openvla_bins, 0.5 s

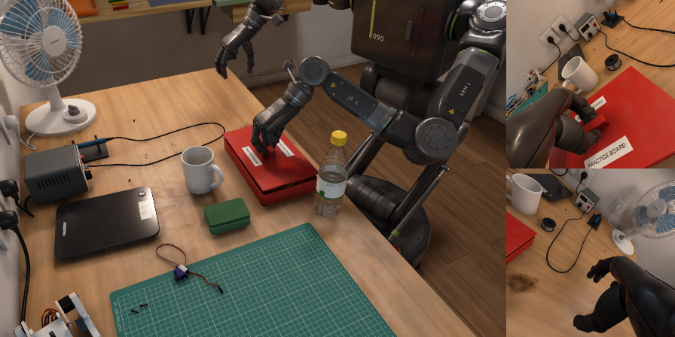R -50 -295 1196, -1 78 63, -91 25 -32, 66, tips 15 6 125, 24 87 126, 7 87 125, -10 40 66, -21 39 59. L 37 -57 1017, -2 79 62, 92 -22 32, 10, tips 16 -33 124, 23 -59 125, 7 -59 125, -10 -43 56, -22 -41 51. Base. Camera 677, 0 -77 -64

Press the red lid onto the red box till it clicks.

128 128 128 128 128 128 177 128 128 128 128 128 128 128 128 128 128 128 128 128 128 128 128 133 132 128 128 128 0 128 128 128 128 128 128 128 128 128 128 128 128 128 128 128 128 128 128
